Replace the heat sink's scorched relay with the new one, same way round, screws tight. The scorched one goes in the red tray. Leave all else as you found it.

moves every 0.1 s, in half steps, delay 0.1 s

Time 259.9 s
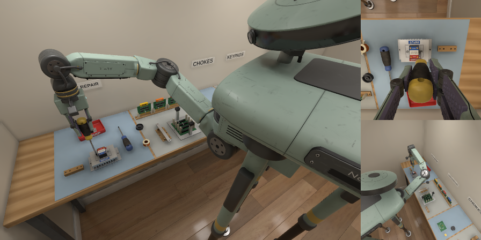C540 R413608367500600500408500460030e487572412

R501504499500614500500
R501504499500612500500
R501504499500612500500e504494501
R500504500500612500500e497506503
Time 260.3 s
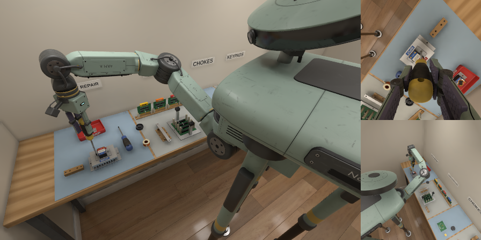C540 R414608366500600500410500544030e490567411

R499504499500612500500e500500500
R499504499501612501500e496504499
R499504499501614501500
R497504500500612500500e499500499
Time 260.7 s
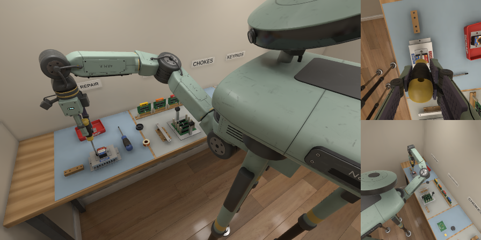C540 R414609366500600500474500597030e489567412

R497504500500614500500e500502500
R499504499501612501500e499498499
R499504499501616501500e500500500
R497504500500612500500
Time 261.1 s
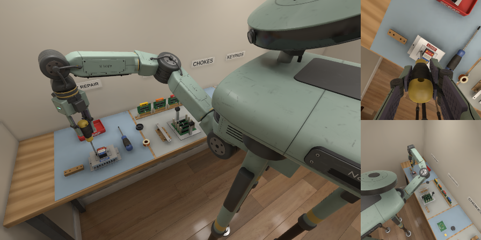C540 R414609365500600500556500583030e489567411

R496504501500614500500e501494496
R499504501500614500500e494512503
R497504503500604500500
R499504501500564500500
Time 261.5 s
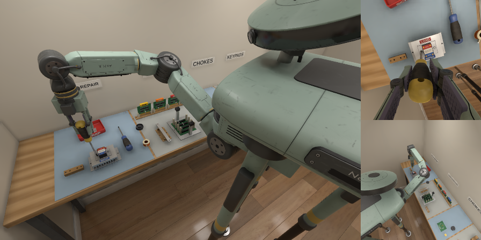C540 R413609365499600500599501511030e489567411

hold
hold
hold
R499496501
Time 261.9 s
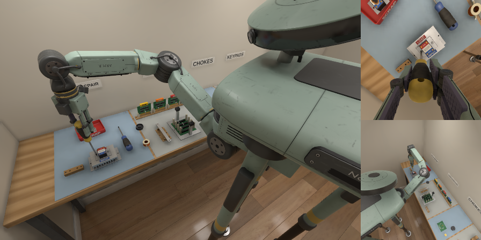C540 R413609366499600500599501483030e490565410

R499488501500492500500
R500488500500452500500e493512501
R501494499501410499500e489524506
R503500500501394499500
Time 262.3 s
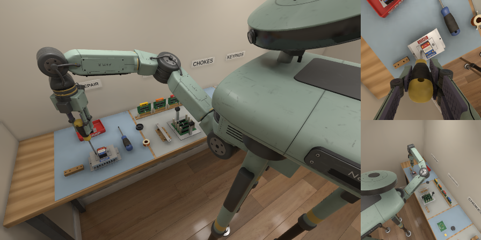C540 R413607366500600500600500508030e489566411

R501500499500388500500
R501500499500388500500
R503500500500390500500
R503500500500388500500
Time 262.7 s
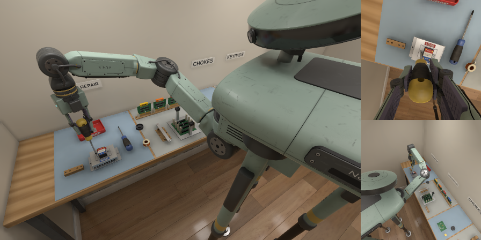C540 R413607366500600500559500581030e487572412

R501500501501388499500
R501500501501388499500e496506499
R501500501500386500500
R500500503500386500500
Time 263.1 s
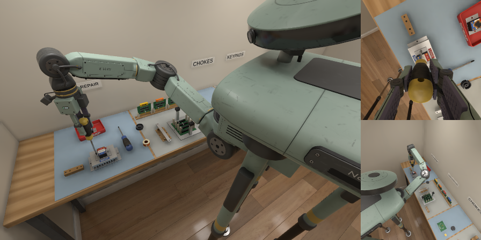C540 R414607366500600500478500598030e485575412

R500500503501390499500e503494500
R499500501500388497500e504490499
R499498501499386499500
R499500501500386500500e503496500
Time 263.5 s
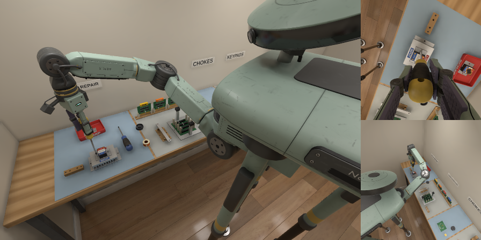C540 R414607366500600500412500547030e485575413

R499502501500388500500
R500498500500388500500
R499500501500388500500e501494499
R497502500501390499500
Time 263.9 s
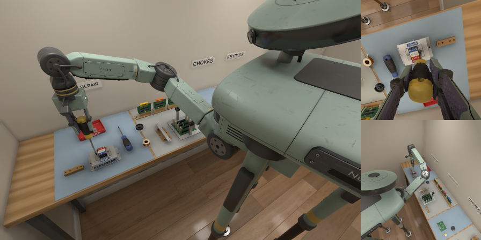C540 R413607366499600500406499465030e485577413

R499498499501388499500e494506497
R499500499500386500500e501492499
R499502501500396500500
R500506500500434500500
